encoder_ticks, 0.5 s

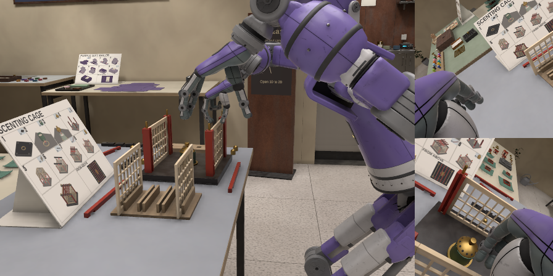R joints 128 52 -93 136 57 -90 93, 458 -134 187, 1 1 -100, 99 -14 0, 25, tips 15 27 124, 24 67 125, 6 67 126, -10 41 65. L joints -32 77 101 119 93 -90 15, 368 440 325, 0 0 -100, -100 0 0, 96, tips 15 12 123, 21 -106 124, 4 -106 125, -13 -107 122. Torso joints 361. Base. Camera 246 1229 481, 17 -95 -25, -99 -17 -2
3503,2636,989,3595,2698,1026,3107,25,15,27,124,24,67,125,6,67,126,-10,41,65,1686,2919,3197,3397,3102,1025,2222,96,15,12,123,21,-106,124,4,-106,125,-13,-107,122,361,0,0,2048

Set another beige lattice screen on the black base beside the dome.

3604,2497,1067,3497,2854,959,3099,25,15,27,124,24,67,125,6,67,126,-10,41,66,1686,2919,3196,3397,3102,1026,2222,96,15,12,123,21,-106,124,4,-106,125,-13,-107,122,361,0,0,2048
